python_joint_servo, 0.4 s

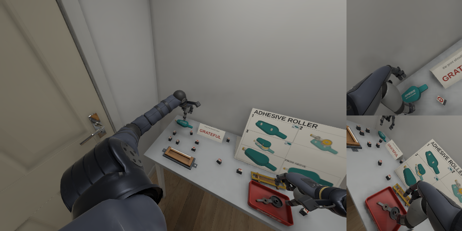R joints 89 34 -107 100 -111 38 -152, 545 -40 915, 1 0 -100, 65 76 1, 31, tips 15 15 124, 15 79 125, 7 43 74, -10 40 66, -22 39 60. L joints 23 52 -4 85 37 -72 22, 570 535 912, 1 1 -100, -92 -40 -1, 72, tips 15 -3 124, 24 -90 125, 7 -90 126, -10 -40 66, -21 -39 59. Torso joints 712. Camera 101 69 1435, 47 63 -63, 80 -60 0
right.servo_j([1.560, 0.594, -1.876, 1.753, -1.942, 0.660, -2.659])
right.gripper.move(0.031)
right.move_thumb(0.015, 0.015, 0.124)
right.move_index(0.015, 0.079, 0.125)
right.move_middle(0.007, 0.043, 0.074)
right.move_ring(-0.010, 0.040, 0.066)
right.move_little(-0.022, 0.039, 0.060)
left.servo_j([0.393, 0.902, -0.067, 1.488, 0.651, -1.252, 0.391])
left.gripper.move(0.072)
left.move_thumb(0.015, -0.003, 0.124)
left.move_index(0.024, -0.090, 0.125)
left.move_middle(0.007, -0.090, 0.126)
left.move_ring(-0.010, -0.040, 0.066)
left.move_little(-0.021, -0.039, 0.059)
torso.move(0.712)

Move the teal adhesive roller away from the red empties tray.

right.servo_j([1.588, 0.600, -1.864, 1.766, -1.904, 0.684, -2.673])
right.move_index(0.015, 0.080, 0.125)
right.move_ring(-0.010, 0.041, 0.066)
right.move_little(-0.021, 0.039, 0.059)
left.servo_j([0.395, 0.907, -0.067, 1.532, 0.650, -1.293, 0.416])
left.move_middle(0.007, -0.091, 0.125)
